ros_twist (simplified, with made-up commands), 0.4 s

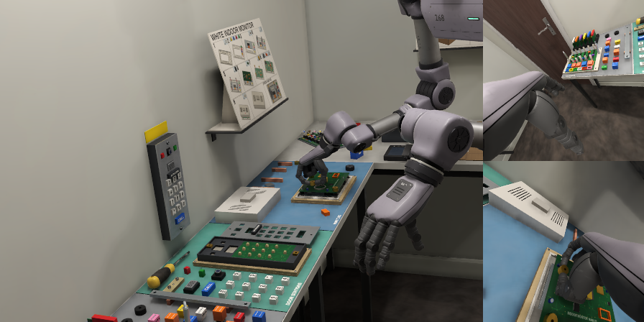R 337 -367 49, 0 0 -100, 60 -80 0, 4, tips 15 32 108, 22 58 110, 5 45 63, -12 42 56, -28 39 51. L 592 425 223, 0 0 -100, -100 0 0, 96, tips 15 12 123, 26 -105 124, 5 -106 125, -16 -106 122, -40 -102 103. Base. Camera 1113 1197 706, -31 -90 -30, -93 36 -11

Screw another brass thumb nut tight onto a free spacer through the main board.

right_twist: {linear: {x: -0.062, y: -0.014, z: 0.006}, angular: {x: 0.01, y: 0.00, z: 0.71}}
right_gripper: {position: 0.000}
right_thumb: {thumb_x: 0.000, thumb_y: 0.000, thumb_z: 0.000}
right_index: {index_x: 0.000, index_y: 0.000, index_z: 0.000}
right_middle: {middle_x: 0.000, middle_y: 0.000, middle_z: 0.000}
right_ring: {ring_x: 0.000, ring_y: 0.000, ring_z: 0.000}
right_little: {little_x: 0.000, little_y: 0.000, little_z: 0.000}
left_twist: {linear: {x: 0.000, y: 0.000, z: 0.000}, angular: {x: 0.00, y: 0.00, z: 0.00}}
left_gripper: {position: 0.096}
left_thumb: {thumb_x: 0.000, thumb_y: 0.000, thumb_z: 0.000}
left_index: {index_x: 0.000, index_y: 0.000, index_z: 0.000}
left_middle: {middle_x: 0.000, middle_y: 0.000, middle_z: 0.000}
left_ring: {ring_x: 0.000, ring_y: 0.000, ring_z: 0.000}
left_little: {little_x: 0.000, little_y: 0.000, little_z: 0.000}
cmd_vel: {linear: {x: 0.000, y: 0.000}, angular: {z: 0.000}}
